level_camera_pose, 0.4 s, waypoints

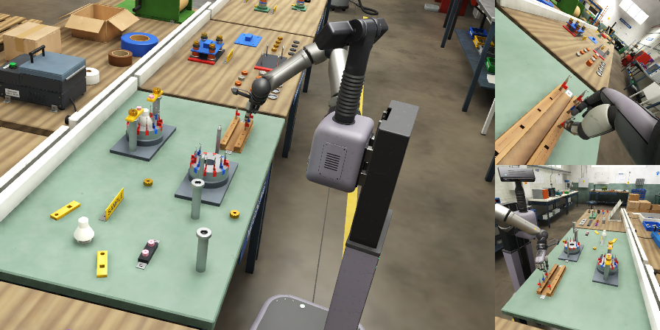R 102 914 1906, -22 97 4, 20 0 98, 5, tips 12 26 104, 13 52 105, 6 37 62, -9 34 55. Base. Camera 1000, 6 51 86, 99 -11 0
R525728727478597504520500598005t500500500i500500500m500500500r500500500 B500500500

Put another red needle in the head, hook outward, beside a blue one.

R526732726478597504520500598006m500500499
